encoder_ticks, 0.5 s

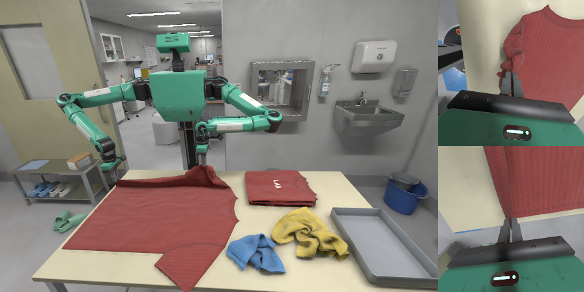R joints 83 63 -118 117 -110 61 -30, 445 -326 62, 0 0 -100, 100 0 0, 5. L joints 59 48 -76 126 68 -94 -16, 435 181 158, 0 0 -100, 100 -1 0, 3. Torso joints 729. Base. Camera 1339 343 679, -90 -8 -42, -7 100 -4
2988,2760,707,3378,792,2748,1709,5,2725,2591,1180,3480,2820,977,1869,3,729,0,0,2048

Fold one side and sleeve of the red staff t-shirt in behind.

2990,2743,719,3345,815,2749,1686,7,2748,2559,1193,3386,2837,980,1805,0,729,0,0,2048
